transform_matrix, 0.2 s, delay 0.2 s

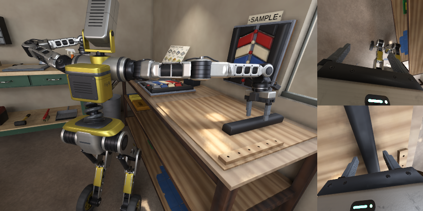R 32 -793 63, -15 -10 -98, -81 -56 18, 72. L 301 296 158, 0 0 -100, 0 -100 0, 110. Base. Camera -680 -462 364, 90 18 -39, 21 -98 3
right matrix: 0.569 -0.809 -0.145 0.032 -0.822 -0.560 -0.101 -0.793 0.000 0.177 -0.984 0.063; gripper: 0.072
left matrix: 1.000 0.000 0.001 0.301 0.000 -1.000 -0.001 0.296 0.001 0.001 -1.000 0.158; gripper: 0.110
base: 0.000 0.000 0.000

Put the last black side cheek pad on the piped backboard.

right matrix: 0.569 -0.810 -0.144 0.031 -0.822 -0.560 -0.101 -0.793 0.001 0.176 -0.984 0.043
left matrix: 1.000 0.000 0.001 0.301 0.000 -1.000 0.000 0.296 0.001 0.000 -1.000 0.158
